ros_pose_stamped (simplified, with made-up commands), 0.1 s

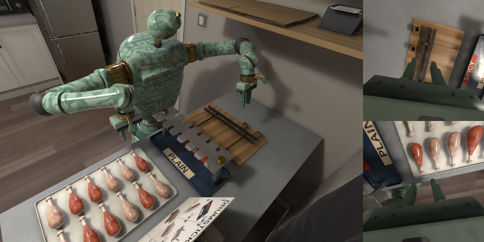R 360 -342 182, -8 0 -100, -2 -100 0, 36. L 544 231 196, 26 -1 -97, -2 -100 0, 36. Base. Camera 865 -545 754, -52 52 -68, 66 75 6
right_pose: {position: {x: 0.3596, y: -0.3418, z: 0.1816}, orientation: {x: 0.999, y: -0.012, z: -0.040, w: 0.001}}
right_gripper: {position: 0.0361}
left_pose: {position: {x: 0.5440, y: 0.2310, z: 0.1962}, orientation: {x: 0.991, y: -0.010, z: 0.132, w: 0.003}}
left_gripper: {position: 0.0361}
base: {forward: 0.0000, left: 0.0000, turn_left: 0.000}

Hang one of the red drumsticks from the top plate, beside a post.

right_pose: {position: {x: 0.3488, y: -0.3367, z: 0.1300}, orientation: {x: 0.996, y: -0.012, z: -0.083, w: -0.003}}
left_pose: {position: {x: 0.5441, y: 0.2307, z: 0.1962}, orientation: {x: 0.991, y: -0.010, z: 0.132, w: 0.002}}
base: {forward: -0.0001, left: 0.0001, turn_left: 0.000}
